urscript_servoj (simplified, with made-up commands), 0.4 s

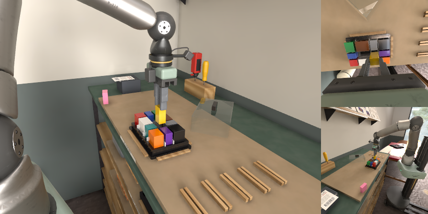R joints -64 39 -79 114 43 64 -13, 475 37 153, 0 -1 -100, -34 -94 0, 27. Torso joints 514. Base. Camera 37 -386 401, 66 64 -39, 70 -71 1
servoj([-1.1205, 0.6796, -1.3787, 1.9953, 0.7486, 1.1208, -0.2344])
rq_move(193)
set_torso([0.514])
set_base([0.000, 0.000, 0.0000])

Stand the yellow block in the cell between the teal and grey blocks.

servoj([-1.0922, 0.7085, -1.3438, 2.0146, 0.7939, 1.0990, -0.2601])
rq_move(253)
set_base([0.000, 0.000, -0.0002])
